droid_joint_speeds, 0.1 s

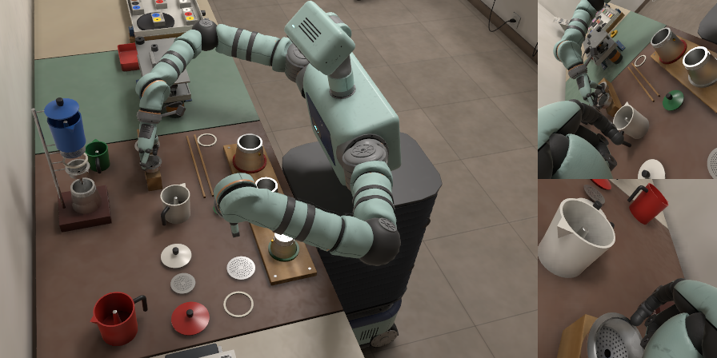R joints 98 60 -76 93 -95 58 157, 596 -90 78, 0 0 -100, 50 86 0, 32, tips 13 8 94, 13 70 94, 5 37 57. L joints 95 95 -54 91 -78 111 88, 472 327 257, 0 0 -100, -8 100 0, 38, tips 13 -5 95, 12 -74 96, 5 -36 63. Torso joints 147. Base. Camera 655 1101 1177, -23 -67 -70, -96 28 4

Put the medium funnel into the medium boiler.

[0.06, 0.04, 0.02, 0.03, 0.02, 0.07, -0.01, 0.78, 0.000, 0.000, 0.000, 0.000, 0.000, 0.000, 0.000, 0.000, -0.010, 0.00, 0.01, 0.00, 0.01, 0.01, 0.00, 0.00, 0.53, 0.000, 0.000, 0.000, 0.000, 0.000, 0.000, 0.000, 0.000, 0.000, 0.000, 0.000, 0.000, 0.00]
